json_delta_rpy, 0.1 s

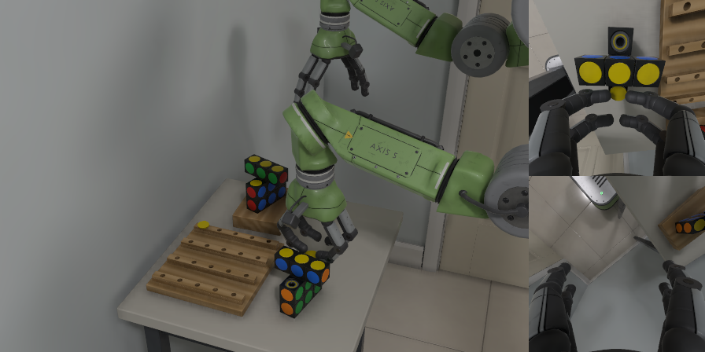R 460 -260 967, 0 0 -100, 65 76 0, 126, tips 18 -74 147, 18 74 147, -18 74 147, -18 -74 147. L 377 126 855, -3 -9 -100, 97 -24 0, 17, tips 18 18 130, 18 -15 131, -18 -11 129, -18 12 129. Base. Camera 156 949 1518, 31 -80 -52, -94 -35 -2

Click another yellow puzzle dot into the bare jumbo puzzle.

{"left": {"position": {"x": -0.1, "y": 0.5, "z": -4.2}, "grip": 0.02}}
